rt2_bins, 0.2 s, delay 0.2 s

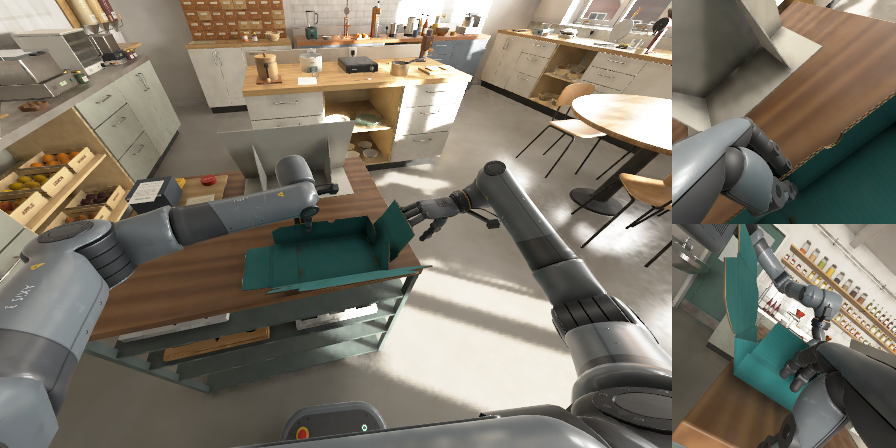R 535 -266 925, -5 48 -88, -2 88 48, 72, tips 17 1 124, 28 94 124, 6 85 124, -17 95 121. L 598 36 914, -29 -2 -96, -95 -8 29, 0, tips 16 -37 123, 24 -51 124, 6 -52 124, -13 -51 120. Base. Camera 128 -7 1414, 69 -6 -72, -9 -100 0

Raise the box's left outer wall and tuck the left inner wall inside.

0 125 133 130 134 132 127 46 128 128 128 128 128 128 128 130 128 128 128 128 128 128 128 128 128 128 254 128 128 128 128 128 128 128 128 128 128 128 128 128 128 128
